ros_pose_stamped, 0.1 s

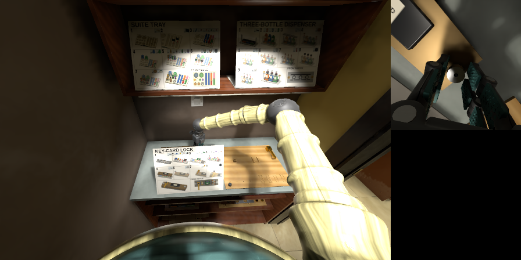R 823 -63 65, 0 -1 -100, 53 -85 0, 32. Base. Camera 135 -6 844, 76 -3 -65, -5 -100 0
pose: {position: {x: 0.8230, y: -0.0627, z: 0.0646}, orientation: {x: 0.961, y: 0.276, z: -0.002, w: 0.003}}
gripper: {position: 0.0319}
base: {forward: 0.0000, left: 0.0000, turn_left: 0.000}

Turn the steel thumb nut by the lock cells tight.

pose: {position: {x: 0.8231, y: -0.0628, z: 0.0643}, orientation: {x: 0.949, y: 0.315, z: -0.002, w: 0.003}}
gripper: {position: 0.0010}
